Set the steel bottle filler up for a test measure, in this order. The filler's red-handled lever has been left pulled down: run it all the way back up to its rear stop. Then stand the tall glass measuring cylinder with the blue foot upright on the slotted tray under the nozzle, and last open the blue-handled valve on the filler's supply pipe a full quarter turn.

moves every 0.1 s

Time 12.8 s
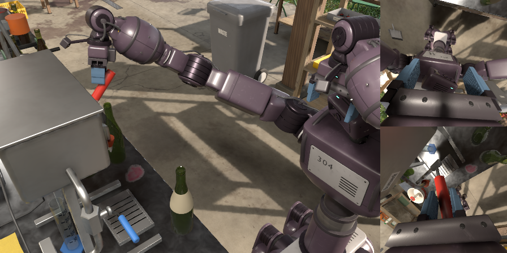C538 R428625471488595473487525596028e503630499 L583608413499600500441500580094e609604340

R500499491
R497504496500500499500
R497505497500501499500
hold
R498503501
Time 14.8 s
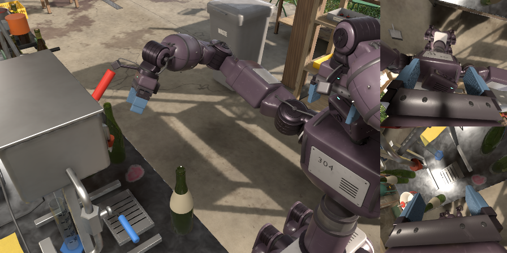C538 R453650468455580461471528591087e526640549 L583608412499600500441500580094e609604340

R489549489495498515500
R487548487495498515500
R483547485495496515500
R480545483496494514500
R477543481496492513500
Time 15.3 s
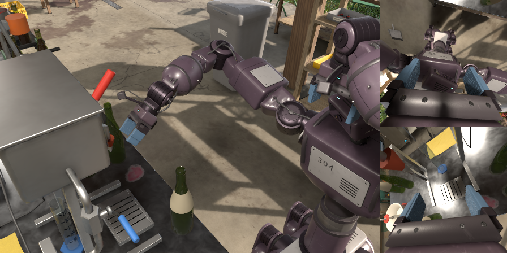C538 R446673462439564453459526587087e527643551 L584608412499600500441500580094e609604340

R474541480496491513500
R472540479496490513500e477524484
R471540478496490513500e476525481
R471537477496490513500e476532479
R471535476496491513500e477540479
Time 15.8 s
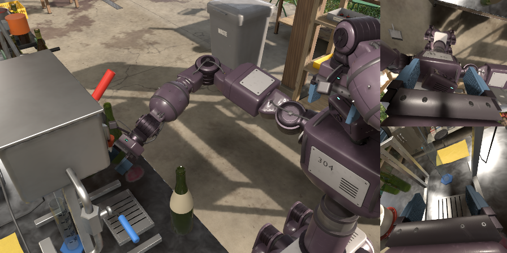C538 R430697449436543436437520575087e515656542 L584608412499600500441500580094e609604340

R470530473496492514500
R470522469496492514500
R470514466496493514500
R470506464496494514500
R473502465496495512500
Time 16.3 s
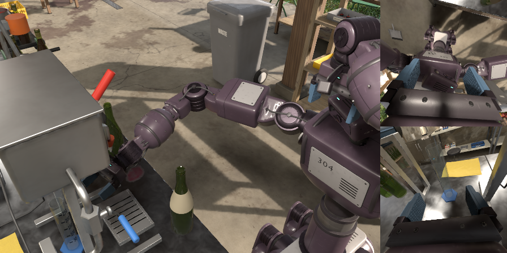C538 R415708433438522424424508564087e503677526 L584608412499600500441500580094e608605340

R477499468496496510500
R482498475497497508500
R486498482498498507500
R492498490
R497499496499500501500
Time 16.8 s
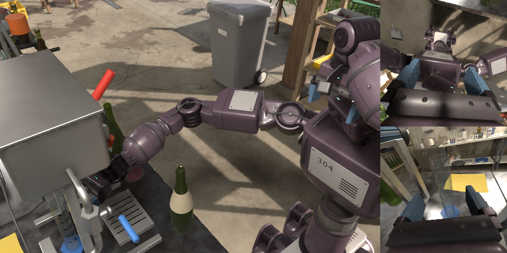C538 R406708421441510420420500560087e498684511 L583608412499600500441500580094e608605340

hold
R500500501
hold
hold
R493499492500500500497
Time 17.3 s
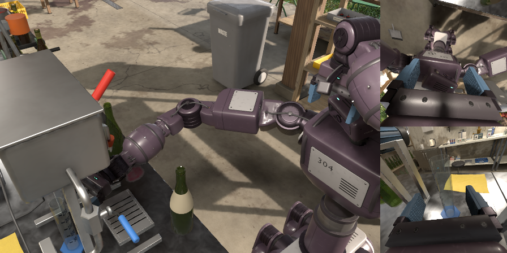C538 R406707421441509420420501560087e498684511 L583608412499600500441500580094e608605340

R487498484500500501491
R484498477
R483499477500500500481
R485498480
R488498484500501501496
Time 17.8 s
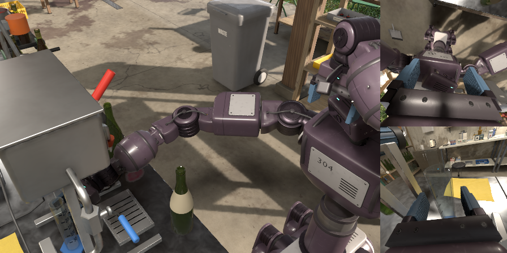C538 R398707410441509420420500559068e495682494 L583608412499600500441500580094e608605340

R492499489
R495500493500500500460
R497501497500500500460e500496490
R499500499500500500460
R500500500500500500490
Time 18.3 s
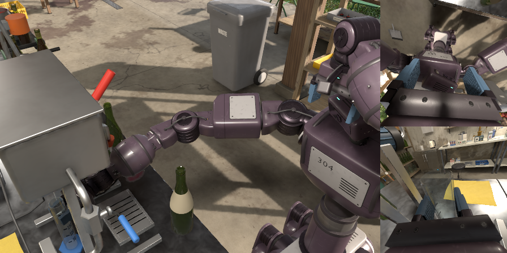C538 R395707407440508420420500560042e495681486 L584608412499600500441500580094e609604340

R500500500500500500490
R500500500500500500490
R500500500
hold
hold
R500488500
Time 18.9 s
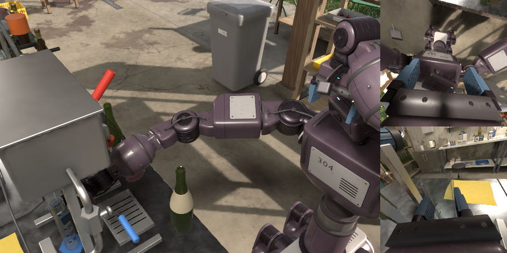C538 R395707407440508420420500560042e495681486 L583608412499600500441500580094e609604340

R500477500
R500472501
R501479501
R500488500
hold
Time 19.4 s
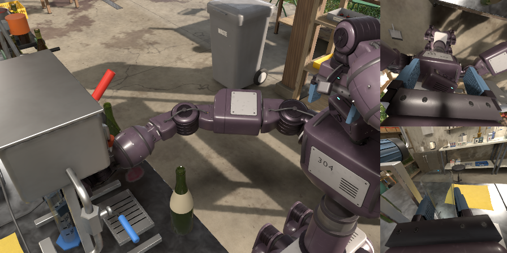C538 R395697407440508420420500560042e494674489 L584608412499600500441500580094e609604340

hold
hold
hold
hold
R510501508
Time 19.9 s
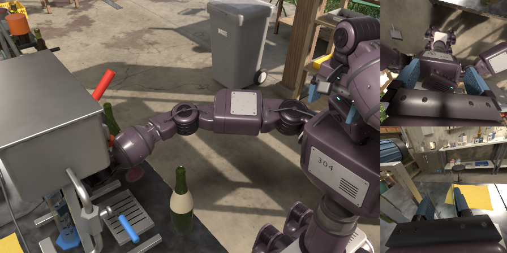C538 R396697407441508420420500560042e494674489 L583608411499600500441500580094e609604340

R522502517500498500500
R531501525500497500500
R535500526500496500500
R537500526500496500500
R537500527500496500500
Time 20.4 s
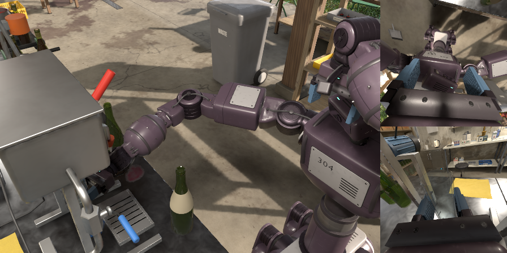C538 R413697420445509417417500555042e499675515 L583608411499600500441500580094e609604340

R537500528500496500500
R537500527500496500500
R534502525499497500500
R530505522499497500500
R524508518
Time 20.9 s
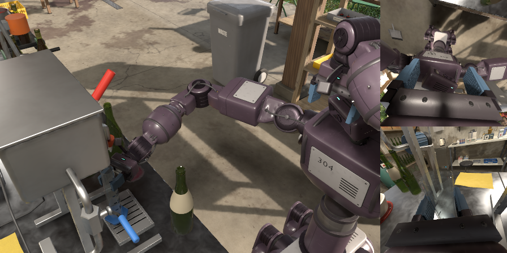C538 R431698433450509414414500551042e509677536 L583608412499600500441500580094e608605340

R518508513
R511509508500499500500
R505509504
R502507502
R501506501
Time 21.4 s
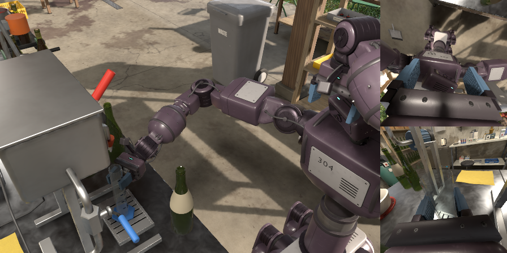C538 R435701437450508414413500550042e512680541 L584608412499600500441500580094e609604340

R501506500
hold
hold
hold
R500503500500500500528 L489505496495503500496e504494503
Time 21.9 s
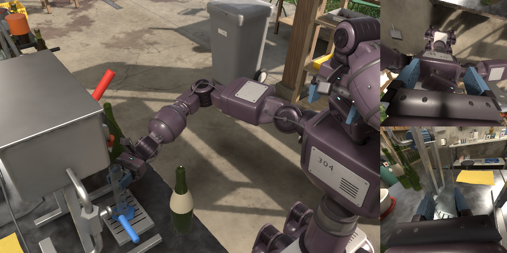C538 R436701436450508414413500550042e512680541 L583608411499600499441500581094e608605340

R500501500 L477511491490506500490e509488506
R499500500 L469516488487507500500e509485510
L465518486485509500486e506486513
L464518485484510500500e499489516
L463519486484510500493e497490518
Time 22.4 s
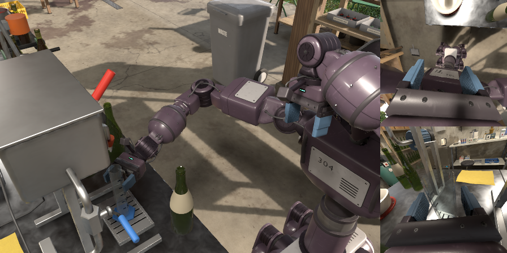C538 R435701436450508414413500550070e512680541 L565617404498596473454523586072e611598345

R501500502 L461520486484510500500e499487521
R503499505500500500504 L461519485483510500494e502484525
R505496510 L462518486483510501500e500485527
R508497515500500500509 L462518485484510501497e492494522
R511495521 L461517484484510500500e488499520
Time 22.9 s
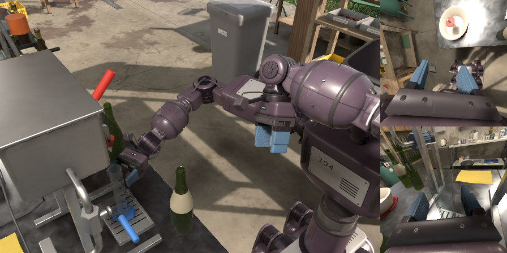C538 R438699442450508414413500550072e515678545 L544627396491584446470549582062e610592358

R514494526500500500514 L460516482484510500500e487500521
R516491529 L460513482483510501500e486503518
R517491530500500500505 L461511482483510501500
R516492529 L460512481484510500500
R513493526e516461510 L459512480484510500500
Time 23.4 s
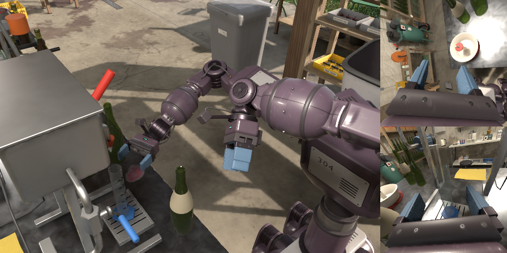C538 R447695457450508414413500550089e525666556 L522634386479564426483572567062e601595366

R511494520 L460512481483511500500
R508494514 L460511481483511500500
R504498507 L459511481484511500500
L459512482484510500500
L459512482484510501500
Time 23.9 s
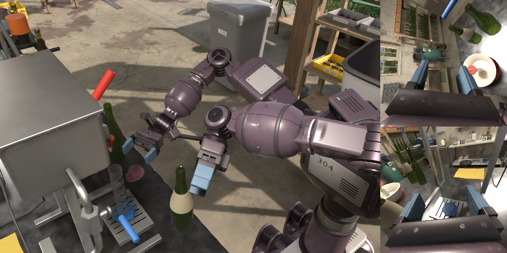C538 R450694462451508413413500549089e529652556 L501640376465539415494590544062e591603371

L460511483483511501500
L460511483483511500500
L459511483484511500500
L460511482485510500500
L464510483486509500500
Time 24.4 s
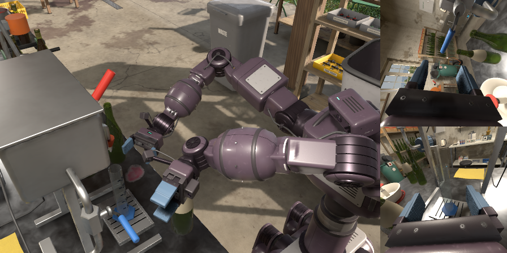C538 R450694462451508413413500550089e529652556 L479645366449513415499599516062e581614374

L478507490491506500500
L492503498e495511493
Le498509487
L494502494498502500494
L481504483494504500500e493520488
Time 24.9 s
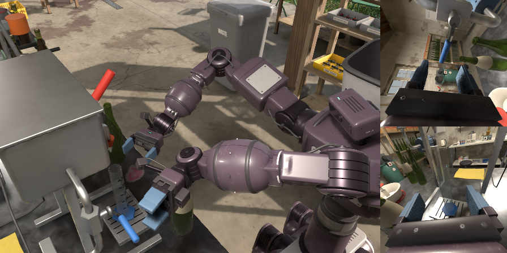C538 R450693462451508413413500549089e529652556 L473646362445507417500600508062e578621372

L475503476493505500479e490526486
L478502475494504500500e490525488
L484499480496502500478e494519493
L490500488498501500500e496514495
L494500494499501501466
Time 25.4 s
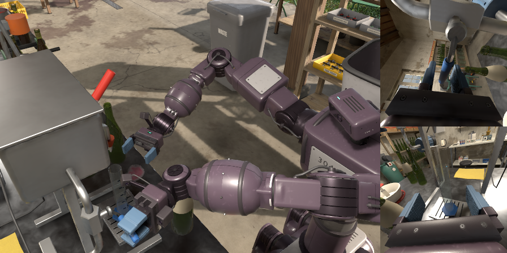C538 R450693462451508413413500550089e529653557 L464647352441500419501600500028e574633366

L497501496
hold
hold
hold
L499505499504500502500
L499509499509500506500
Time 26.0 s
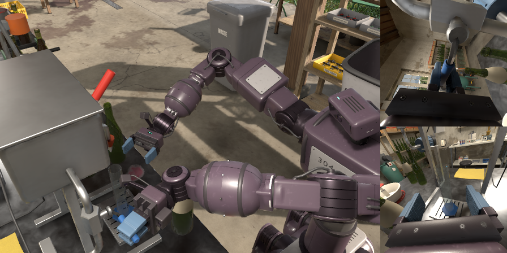C538 R450693462451508413413500549089e529653556 L464646352441500419499600501015e574634366

L499513500513500509500
L498515501516500511500e499503499
L498516502517500511500e498502501
L497515503517500511500
R499500500 L496515504517500512500
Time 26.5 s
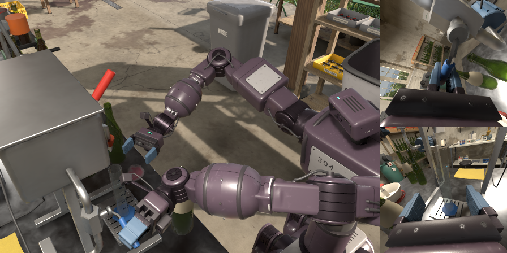C538 R450693462451508413413500549089e529653557 L463653352440510421481594527015e573635365

L496515504517500512500
L495514505517500512500
L495514506517500512500
L494513507517500512500
L494512507517500512500
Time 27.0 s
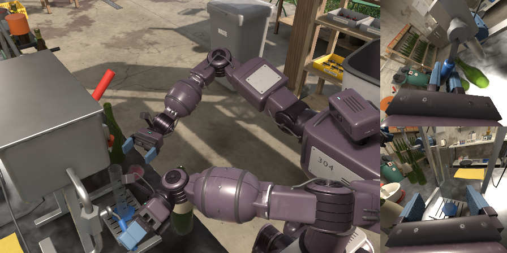C538 R450693462451508413413500549089e529653556 L461659355437519425462577551015e572639364

L494511508517500512500
L493510509517500512500
L493510509518500512500
L492509510518500512500
L492508510518500512500
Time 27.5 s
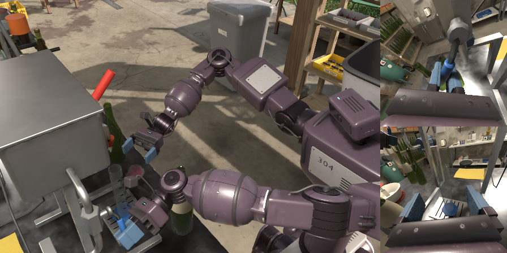C538 R450693462451508413413500549089e529653556 L458664359432526432449551570015e571643363

L492506511517500512500
L492505511517500512500
L492504511518500512500
L492503511517500512500
L492502511517500512500
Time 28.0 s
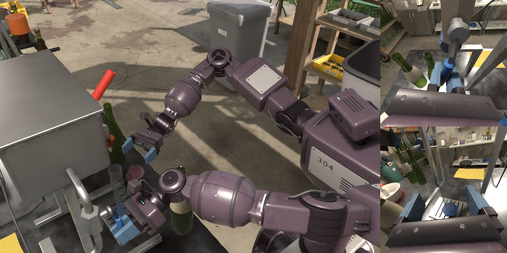C538 R450693462451508413413500549089e529652556 L454666364426530440443519580015e570647364

L493501510516500511500
L494500509513500509500
L495499507510500507500
L497499505508500505500
L498499503
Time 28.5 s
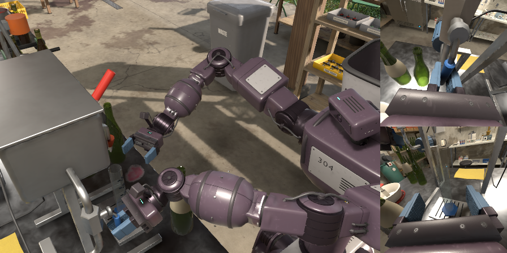C538 R450693462451508413413500549089e529652556 L452667368422531445442497581015e569649364

hold
L498499503504500502500
hold
L499499502504500502527
L499500501502500501500
L500501500
L500501500502500501500
L500501500502500501500
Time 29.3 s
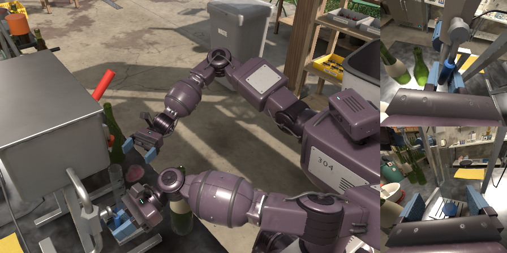C538 R450693462451508413413500549089e529653557 L452667368422531445442497581029e570649364

hold
L500500500
L502499502
L505498504500500500507
L511496507
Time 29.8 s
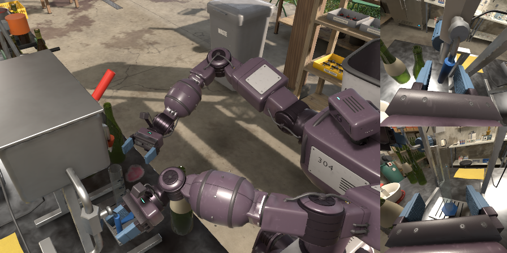C538 R450693462451508413413500549089e529653556 L453667369422531446442496581049e570648363

L516494511500500500511
L523490516
L529488520500500500511e510484484
L531487521e510485486
L528489520500500500503
